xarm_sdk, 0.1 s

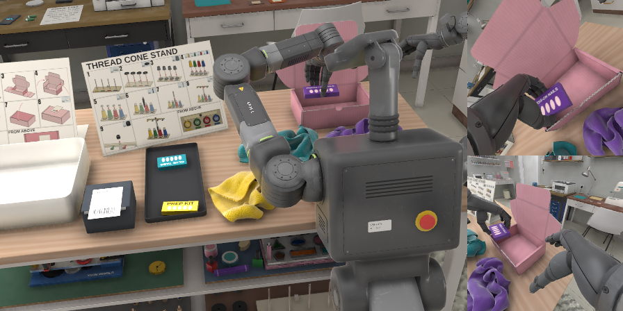R 610 -245 174, -15 57 -81, 89 43 14, 96, tips 15 -12 123, 21 104 125, 4 107 125, -13 107 122, -28 104 102. L 598 7 131, -1 6 -100, -99 12 2, 55, tips 14 -13 124, 21 -83 126, 4 -84 125, -12 -84 122, -27 -79 109. Base. Camera -812 390 856, 83 -5 -56, -10 -99 -5
right.set_servo_cartesian([609.9, -245.0, 173.8, 170.3, -34.5, 121.3])
right.set_gripper_position(850)
right.move_thumb(14.7, -12.3, 122.7)
right.move_index(21.0, 104.1, 124.8)
right.move_middle(3.6, 106.6, 125.5)
right.move_ring(-12.5, 106.7, 121.8)
right.move_little(-28.1, 104.2, 102.3)
left.set_servo_cartesian([597.6, 7.5, 131.0, 179.0, 3.2, -96.9])
left.set_gripper_position(488)
left.move_thumb(14.1, -13.4, 124.4)
left.move_index(21.1, -83.3, 125.6)
left.move_middle(4.0, -83.9, 125.2)
left.move_ring(-11.9, -83.9, 122.2)
left.move_little(-27.1, -79.4, 109.0)
base.move(0.0, 0.0, 0.0)

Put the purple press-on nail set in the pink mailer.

right.set_servo_cartesian([609.9, -244.9, 174.2, 170.2, -34.5, 121.4])
right.move_thumb(14.7, -12.4, 123.5)
right.move_index(21.0, 106.0, 124.5)
right.move_middle(3.6, 106.8, 125.4)
right.move_little(-28.5, 104.4, 101.9)
left.set_servo_cartesian([625.6, -42.7, 125.2, 179.2, 3.4, -92.9])
left.set_gripper_position(357)
left.move_thumb(16.1, -24.4, 123.4)
left.move_index(20.9, -76.8, 125.4)
left.move_middle(4.1, -80.2, 125.3)
left.move_ring(-12.4, -83.4, 121.7)
left.move_little(-27.1, -79.3, 109.1)
